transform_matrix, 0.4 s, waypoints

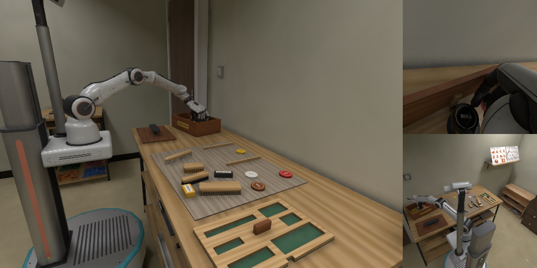R 851 280 50, 13 13 -98, 71 -70 0, 27, tips 23 33 155, 23 99 157, 9 64 90, -14 61 80, -31 59 73. Base. Camera 197 -1178 440, 40 87 -29, 91 -41 1
matrix: 0.687 0.714 0.133 0.851 0.702 -0.700 0.135 0.280 0.189 0.001 -0.982 0.050; gripper: 0.027; thumb: 0.023 0.033 0.155; index: 0.023 0.099 0.157; middle: 0.009 0.064 0.090; ring: -0.014 0.061 0.080; little: -0.031 0.059 0.073
base: 0.000 0.000 0.000

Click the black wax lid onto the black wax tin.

matrix: 0.687 0.714 0.133 0.850 0.701 -0.700 0.138 0.278 0.192 -0.001 -0.981 0.049; gripper: 0.012; thumb: 0.024 0.046 0.151; index: 0.025 0.086 0.152; ring: -0.015 0.061 0.080
